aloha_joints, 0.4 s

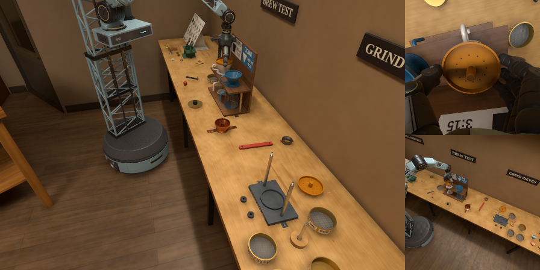R joints -14 54 29 84 -31 51 -78, 709 407 1068, -1 -2 -100, -67 75 -1, 112, tips 0 -71 175, 30 57 178, 0 64 178, -30 55 178. Torso joints 709. Base. Camera 1692 -919 1738, -52 58 -63, 75 67 0
[-0.240, 0.941, 0.514, 1.472, -0.549, 0.890, -1.364, 0.74, 0.000, -0.071, 0.175, 0.030, 0.057, 0.178, 0.000, 0.064, 0.178, -0.030, 0.055, 0.178, 0.709, 0.000, 0.000, 0.000]

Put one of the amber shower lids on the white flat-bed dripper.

[-0.240, 0.942, 0.512, 1.471, -0.551, 0.889, -1.364, 0.81, 0.000, -0.077, 0.175, 0.030, 0.068, 0.178, 0.000, 0.072, 0.178, -0.030, 0.065, 0.178, 0.709, 0.000, 0.000, 0.000]
